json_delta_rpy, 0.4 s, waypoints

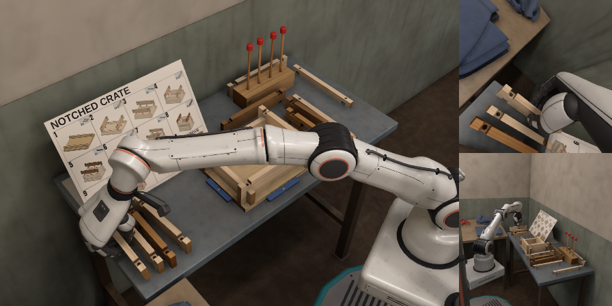R 726 435 866, 8 -31 -95, 37 89 -26, 10, tips 21 51 176, 34 82 178, 8 83 178, -14 58 83, -30 58 75. Base. Camera 133 920 1925, 35 -60 -72, -87 -50 0

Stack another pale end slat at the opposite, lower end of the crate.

{"arm": {"position": {"x": -18.6, "y": -60.2, "z": 51.4}, "rotation": {"roll": 2.0, "pitch": -0.4, "yaw": 0.1}, "grip": 0.00, "thumb": {"thumb_x": 3.0, "thumb_y": 24.8, "thumb_z": -8.9}, "index": {"index_x": -3.4, "index_y": -13.7, "index_z": -5.2}, "middle": {"middle_x": -0.7, "middle_y": -13.8, "middle_z": -6.3}, "ring": {"ring_x": -0.5, "ring_y": 1.5, "ring_z": -2.1}, "little": {"little_x": 0.0, "little_y": 0.9, "little_z": -2.0}}, "base": {"forward": 0.1, "left": 0.0, "turn_left": 0.0}}
